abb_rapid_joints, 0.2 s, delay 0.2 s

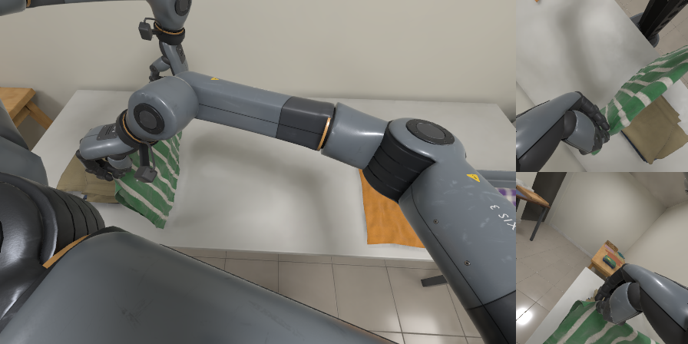R joints 83 -4 -71 76 -87 42 158, 239 377 1105, -8 25 -97, -29 92 26, 0, tips 16 45 121, 24 57 124, 6 57 124, -13 53 121. L joints 100 83 -113 79 -82 82 119, 511 468 1104, -25 78 -57, -18 54 82, 0, tips 17 -42 122, 24 -57 124, 6 -56 123, -13 -51 121. Torso joints 745. Base. Head 21 57. Camera 115 25 1486, 50 19 -84, 35 -94 0
T_ROB_R: MoveAbsJ [82.5,-3.8,-71.0,75.7,-86.7,42.0,158.2], vmax, fine, tool0;
T_ROB_R: g_MoveTo 0.0;
T_ROB_R: Set_thumb [16.1,45.4,120.8];
T_ROB_R: Set_index [24.4,57.4,124.0];
T_ROB_R: Set_middle [5.6,57.4,124.0];
T_ROB_R: Set_ring [-13.1,53.1,120.9];
T_ROB_L: MoveAbsJ [99.8,82.7,-112.5,78.9,-82.5,82.4,118.8], vmax, fine, tool0;
T_ROB_L: g_MoveTo 0.0;
T_ROB_L: Set_thumb [17.3,-41.5,122.0];
T_ROB_L: Set_index [24.4,-56.8,124.3];
T_ROB_L: Set_middle [5.6,-55.7,123.5];
T_ROB_L: Set_ring [-12.9,-51.1,120.5];
Set_torso [744.9];
Set_base [0.0,0.0,0.0];
Set_head [20.7,57.3];

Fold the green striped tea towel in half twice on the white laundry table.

T_ROB_R: MoveAbsJ [82.5,-3.8,-71.0,75.7,-86.7,42.0,158.3], vmax, fine, tool0;
T_ROB_R: Set_thumb [20.4,63.7,111.3];
T_ROB_R: Set_index [23.5,42.9,118.0];
T_ROB_R: Set_middle [5.6,50.6,120.9];
T_ROB_R: Set_ring [-13.2,52.7,120.8];
T_ROB_L: Set_thumb [20.6,-64.6,111.0];
T_ROB_L: Set_index [23.5,-40.7,117.5];
T_ROB_L: Set_middle [5.6,-50.2,120.6];
T_ROB_L: Set_ring [-13.0,-51.0,120.5];
Set_base [0.1,0.0,0.0];
